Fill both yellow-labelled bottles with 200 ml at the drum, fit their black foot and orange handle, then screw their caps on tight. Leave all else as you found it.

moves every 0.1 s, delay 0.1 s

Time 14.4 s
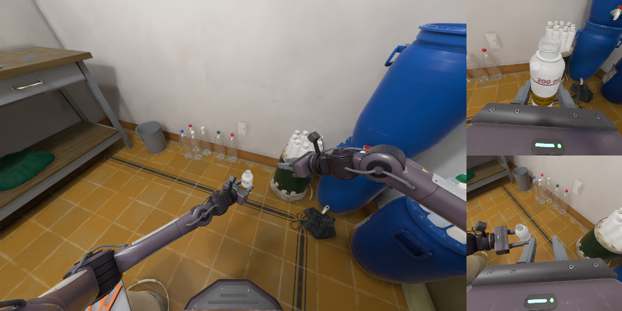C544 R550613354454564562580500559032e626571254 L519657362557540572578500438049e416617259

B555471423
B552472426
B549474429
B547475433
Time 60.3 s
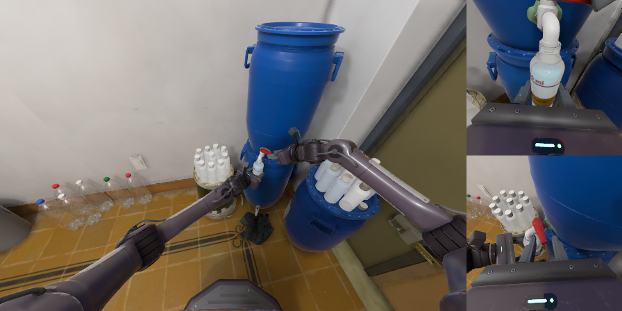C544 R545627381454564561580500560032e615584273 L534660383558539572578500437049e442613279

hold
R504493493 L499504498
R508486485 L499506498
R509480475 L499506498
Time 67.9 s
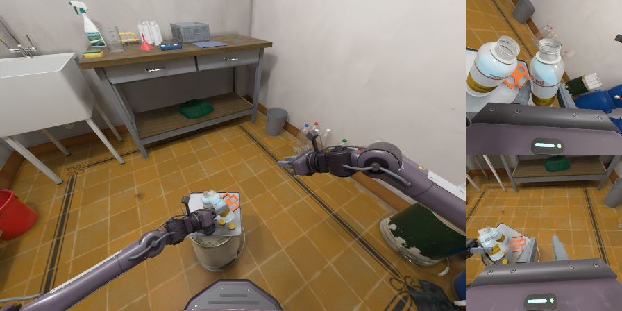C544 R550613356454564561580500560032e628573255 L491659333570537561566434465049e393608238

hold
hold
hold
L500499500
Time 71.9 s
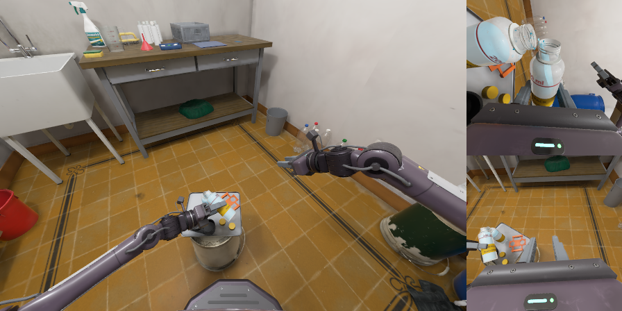C544 R550613356454564561580500560032e628573255 L491654331582524551533406492049e393609237

hold
hold
hold
hold
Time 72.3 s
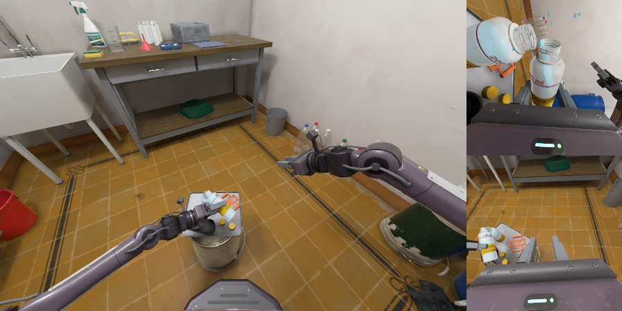C544 R550613356454564561580500560032e628573255 L491654331582524551533406492049e393609237

hold
hold
hold
hold
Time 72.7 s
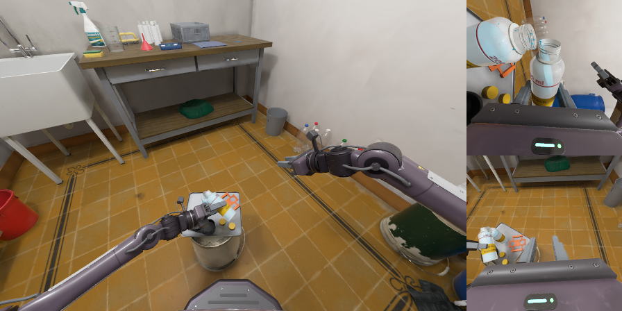C544 R550613356454564561580500560032e628573255 L491654331582524551533406492049e393609237

hold
hold
hold
hold
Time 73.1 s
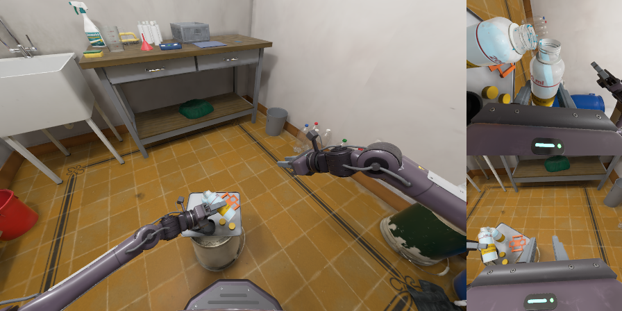C544 R550613356454564561580500560032e628573255 L491654331582524551533406492049e393609237

hold
hold
hold
hold
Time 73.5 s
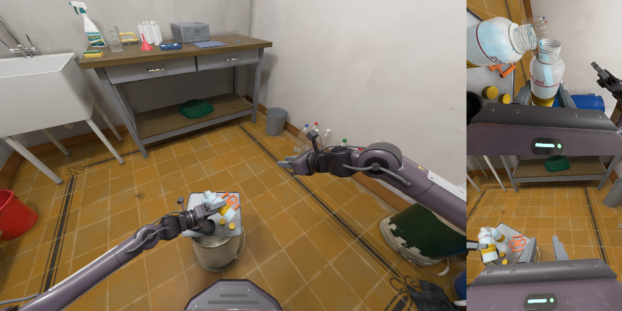C544 R550613356454564561580500560032e628573255 L491654331582524551533406492049e393609237

hold
hold
hold
hold
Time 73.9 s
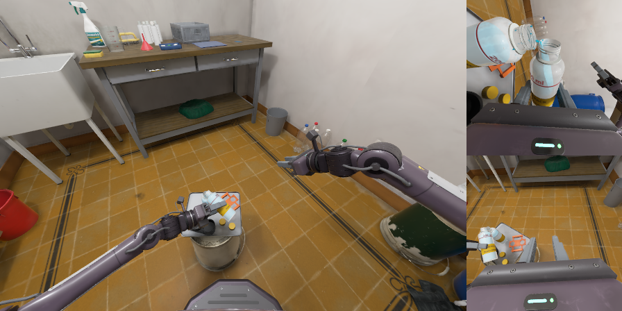C544 R550613356454564561580500560032e628573255 L491654331582524551533406492049e393609237

hold
hold
hold
hold
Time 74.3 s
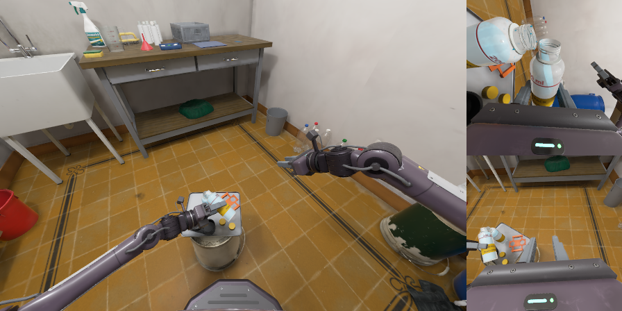C544 R550613356454564561580500560032e628573255 L491654331582524551533406492049e393609237

hold
hold
hold
hold
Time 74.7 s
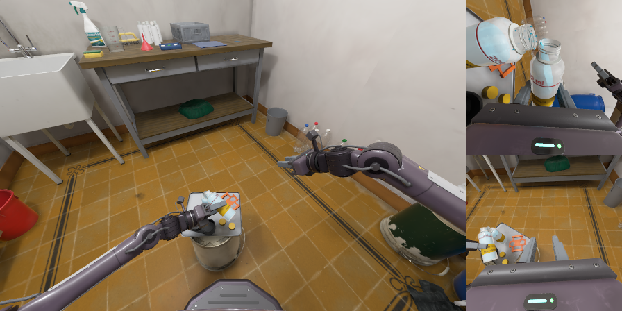C544 R550613356454564561580500560032e628573255 L491654331582524551533406492049e393609237

hold
hold
hold
hold
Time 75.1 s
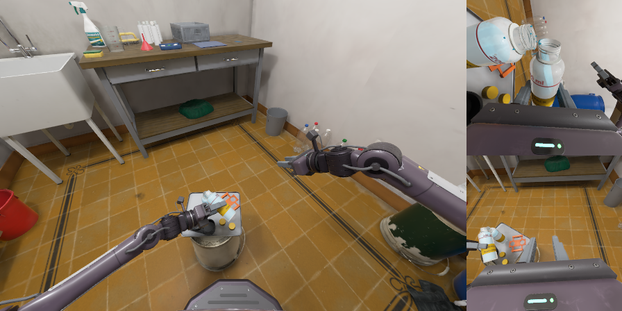C544 R550613356454564561580500560032e628573255 L491654331582524551533406492049e393609237

hold
hold
hold
hold
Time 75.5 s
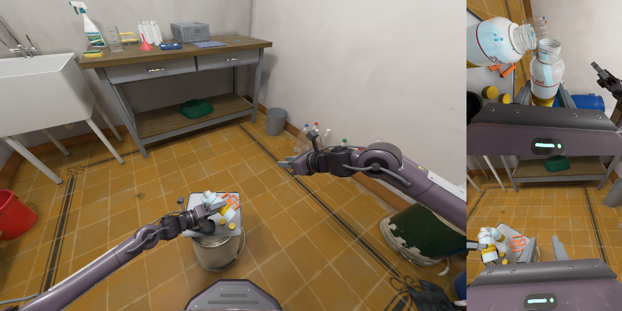C544 R550613356454564561580500560032e628573255 L491654331582524551533406492049e393609237

L500497499499500498500
L500496499497500496500
L500496499
L500497499499500498500
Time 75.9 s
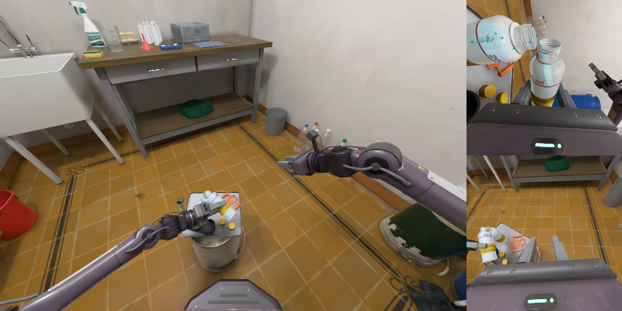C544 R550613356454564561580500560032e628573255 L491653331583523551530405494049e394609237

hold
hold
hold
hold
